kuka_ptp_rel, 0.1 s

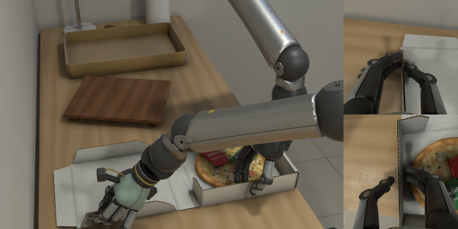R joints 91 -3 -113 104 -65 -28 -77, 453 100 47, 37 14 -92, 7 -99 -13, 26, tips 0 -23 145, 23 21 147, 0 21 147, -23 102 129. L joints 80 18 -108 57 -31 -16 -145, 809 108 35, 63 -14 -76, -8 -99 11, 0, tips 0 12 145, 23 -6 146, 0 -4 146, -23 -83 143. Torso joints 790. Base. Camera 817 842 791, -19 -81 -56, -97 23 -1

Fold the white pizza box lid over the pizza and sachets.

R: GRIP(17.3)
R: SET_thumb({thumb_x 0.0, thumb_y 1.3, thumb_z 0.0})
R: SET_index({index_x 0.0, index_y -1.4, index_z 0.0})
R: SET_middle({middle_x 0.0, middle_y -1.4, middle_z 0.0})
